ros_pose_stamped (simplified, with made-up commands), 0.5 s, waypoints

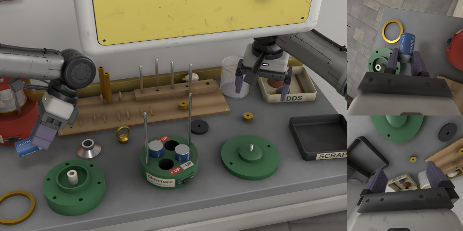R 240 -239 130, 0 0 -100, 48 88 0, 94. L 222 275 90, -38 56 -74, 92 15 -36, 32. Base. Camera -558 140 786, 74 -16 -65, -21 -98 0
right_pose: {position: {x: 0.2402, y: -0.2394, z: 0.1296}, orientation: {x: 0.248, y: 0.969, z: 0.000, w: 0.000}}
right_gripper: {position: 0.0940}
left_pose: {position: {x: 0.2224, y: 0.2753, z: 0.0899}, orientation: {x: -0.647, y: -0.671, z: -0.073, w: 0.356}}
left_gripper: {position: 0.0321}
base: {forward: 0.0000, left: 0.0000, turn_left: 0.000}

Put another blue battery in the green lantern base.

right_pose: {position: {x: 0.2407, y: -0.2398, z: 0.1302}, orientation: {x: 0.241, y: 0.971, z: 0.000, w: -0.001}}
left_pose: {position: {x: 0.2134, y: 0.1653, z: 0.1229}, orientation: {x: -0.860, y: -0.365, z: 0.156, w: 0.322}}
left_gripper: {position: 0.0262}
base: {forward: -0.0001, left: 0.0000, turn_left: 0.000}
